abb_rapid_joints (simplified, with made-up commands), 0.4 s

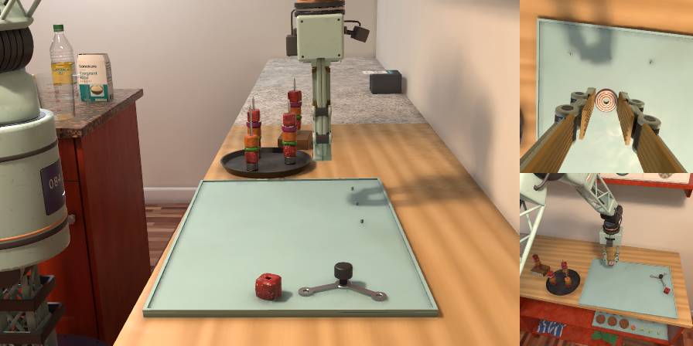R joints 21 39 98 -1 42 -19, 786 -288 1009, 2 -1 -100, -2 -100 1, 37. Torso joints 159. Base. Camera 745 -1412 1308, -7 95 -30, 100 6 -3
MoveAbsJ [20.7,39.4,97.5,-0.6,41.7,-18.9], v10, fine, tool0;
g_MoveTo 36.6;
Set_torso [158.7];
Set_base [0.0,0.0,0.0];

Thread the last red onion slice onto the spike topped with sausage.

MoveAbsJ [16.1,33.0,106.4,0.1,40.6,-14.9], v300, fine, tool0;
g_MoveTo 34.3;
